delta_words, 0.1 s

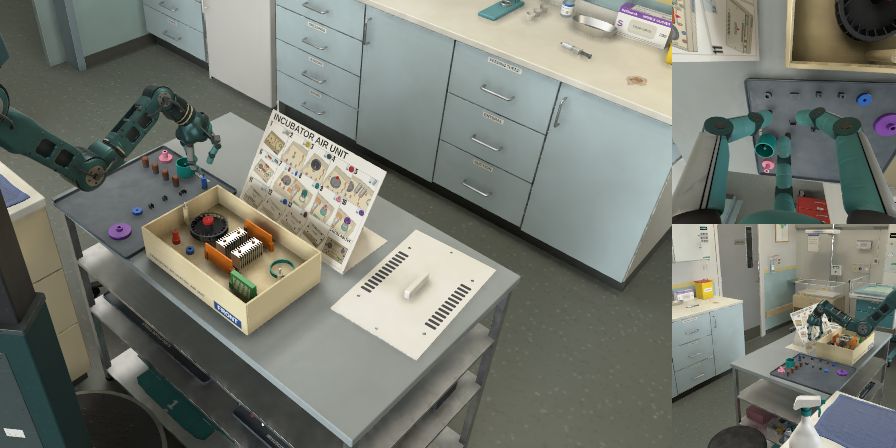R -332 1150 1613, 7 99 7, -94 9 -34, 33, tips 0 -25 152, 22 13 152, -21 12 152. Base. Camera 1308, 3 65 76, 100 -4 0

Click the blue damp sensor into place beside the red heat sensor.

R left 4 down 1 away 35 tipnear 1 ccw 10 tipleft 1 open 1i500500500m499500500 B500500500
